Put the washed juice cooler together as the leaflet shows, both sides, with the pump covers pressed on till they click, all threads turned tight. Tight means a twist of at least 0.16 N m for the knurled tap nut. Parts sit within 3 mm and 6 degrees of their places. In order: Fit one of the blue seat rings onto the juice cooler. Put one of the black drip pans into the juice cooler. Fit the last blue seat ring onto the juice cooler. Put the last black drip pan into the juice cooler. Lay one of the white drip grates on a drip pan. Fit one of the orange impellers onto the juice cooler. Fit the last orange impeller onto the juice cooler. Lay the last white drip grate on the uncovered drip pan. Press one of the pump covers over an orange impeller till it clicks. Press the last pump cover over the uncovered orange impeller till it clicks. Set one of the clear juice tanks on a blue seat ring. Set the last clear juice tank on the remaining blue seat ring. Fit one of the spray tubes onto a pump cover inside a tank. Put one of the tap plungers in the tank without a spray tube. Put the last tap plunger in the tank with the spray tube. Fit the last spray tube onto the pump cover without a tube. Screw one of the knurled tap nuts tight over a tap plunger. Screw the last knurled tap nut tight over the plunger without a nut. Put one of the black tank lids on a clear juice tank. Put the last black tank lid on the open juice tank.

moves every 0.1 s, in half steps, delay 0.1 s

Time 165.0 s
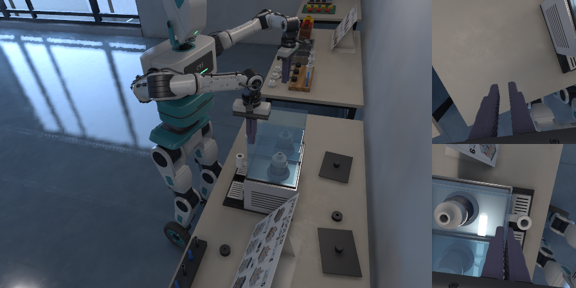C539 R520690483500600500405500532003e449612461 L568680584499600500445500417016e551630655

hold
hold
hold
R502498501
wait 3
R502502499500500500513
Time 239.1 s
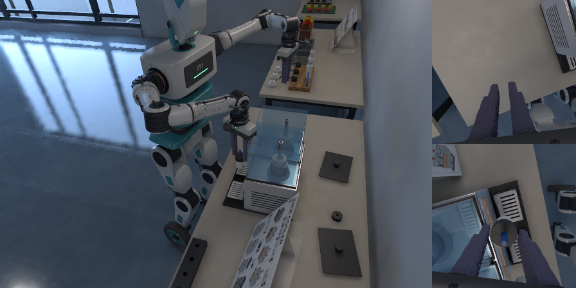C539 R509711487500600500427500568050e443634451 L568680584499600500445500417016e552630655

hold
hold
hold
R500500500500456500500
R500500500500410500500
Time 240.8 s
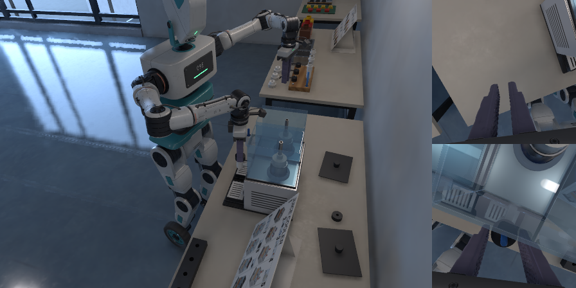C539 R509711487499600500503500400047e444638450 L568680584499600500445500417016e552630655

R500500500500396500500e500498500
R500500500500396500500
R500500500499396498500
R500500500499396498500
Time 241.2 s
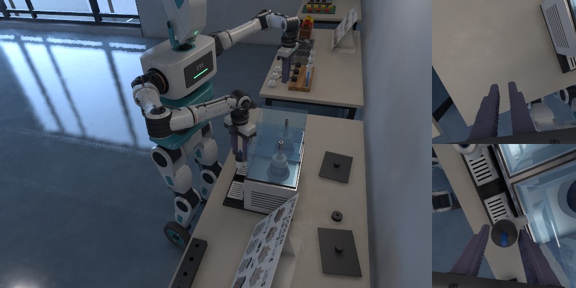C539 R509711487499600500574500432047e444639450 L568680584500600500445500417016e552630655

R500500500500396500500e500500500
R502500499500404500489
R502500499500440500500
R500500500500478500500
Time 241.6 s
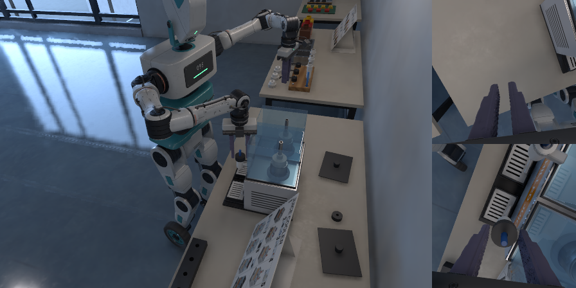C539 R509711487500600500600500504047e444639450 L568680584500600500445500417016e552630655

hold
hold
hold
hold
R500500500500546500500
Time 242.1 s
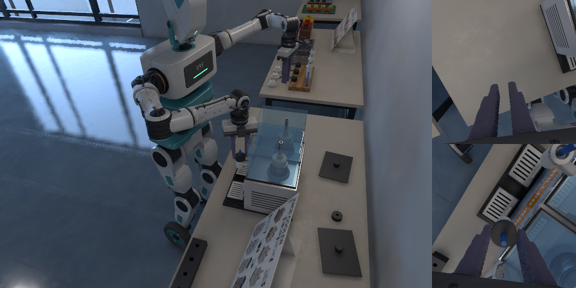C539 R509711487500600500599500513041e444640450 L568680584499600500445500417016e552630655

R500500500500594500500e502496501
R500500500498608501500
R500500500498608501500
R500500500500608500500e498490501
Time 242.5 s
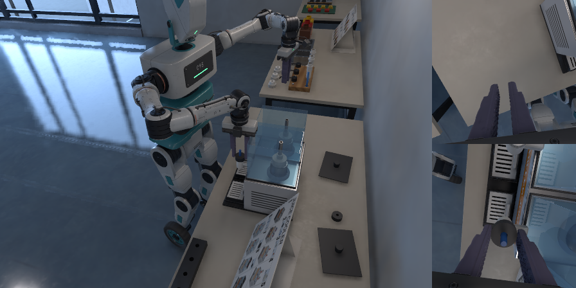C539 R509711487500600499591500459041e444639450 L568680584499600500445500417016e552630655

R500500500500608500500
R500500500500608500500
R498500501500608500500
R498500501500608500500e498490501
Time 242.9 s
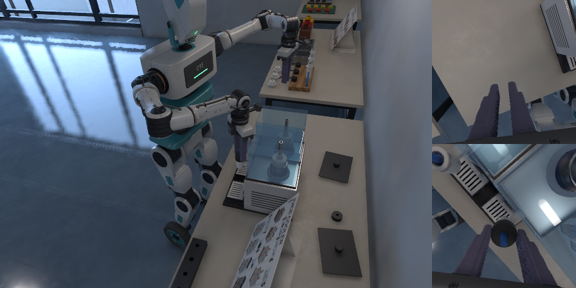C539 R509711487499600500531500405041e444638450 L568680584499600500445500417016e552630655

R498500501500608500500
R500500500500608500500
R500500500500608500500
R500500500500608500500e501492502
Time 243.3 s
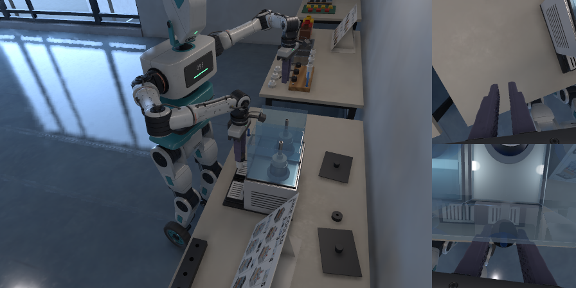C539 R509711487499600500451500413041e444637450 L568680584500600500445500417016e552630655

R500500500500608500500
R500500500500610500500
R500500500500602500500
R500500500501564502506
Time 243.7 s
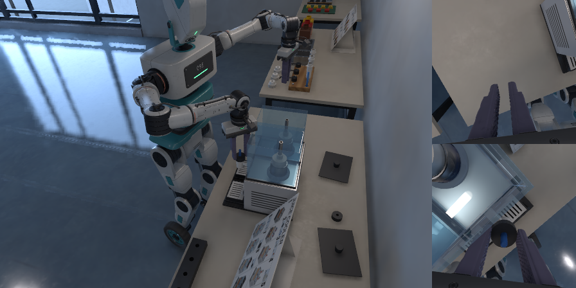C539 R509711487500600501403500477041e443636450 L568680584499600500445500417016e552630655

hold
hold
hold
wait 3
R500500500500534500500e498488501
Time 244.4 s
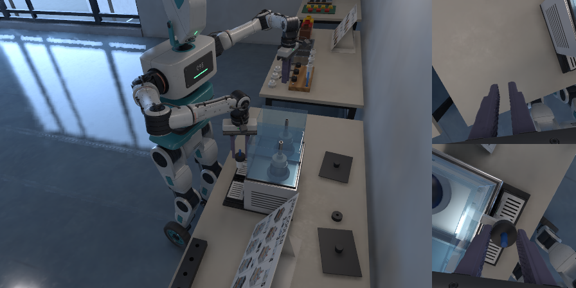C539 R509711487499600501400499504041e444636450 L568680584500600500445500417016e552630655

R500500500499562498500
R502500499500546500500
hold
R502500499500504500500
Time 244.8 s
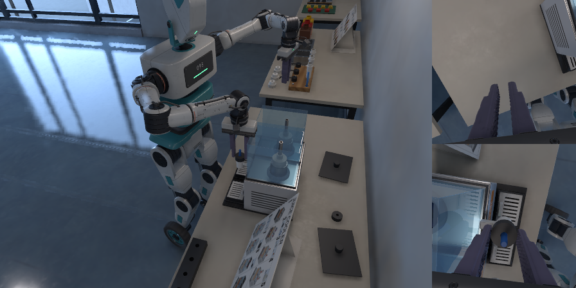C539 R509711487500600501405500533041e443635450 L568680584500600500445500417016e552630655

hold
R502500499499502498510
R502500499499502498506
hold
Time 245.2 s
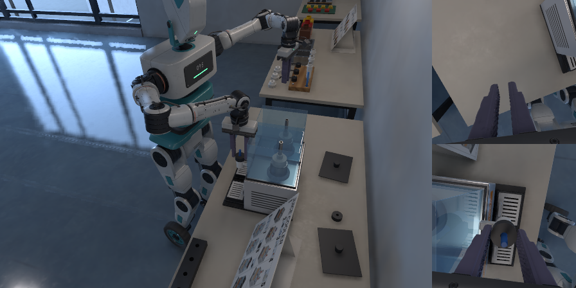C539 R509711487500600501406500534041e443635450 L568680584500600500445500417016e552630655

hold
hold
hold
R498500501500492500500
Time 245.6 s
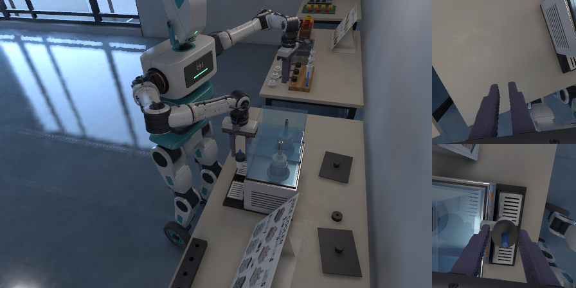C539 R509711487500600501406500535047e443635450 L568680584499600500445500417016e552630655

R498498501500456500500
R500498500500416500500
R500498500500398500500
R500498500500396500500e502500501
